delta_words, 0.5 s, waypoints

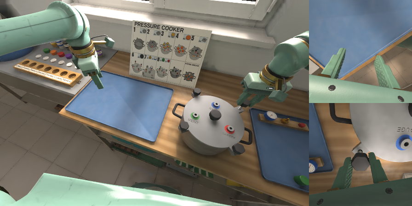R 348 375 274, -1 100 0, -98 -2 17, 31. L -222 343 362, 1 100 1, 31 1 -95, 56. Base. Head 8 54. Camera 1317, 0 81 59, 100 0 0

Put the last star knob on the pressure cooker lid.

R down 14 near 2 tipaway 0 close 31 L right 0 B500500501
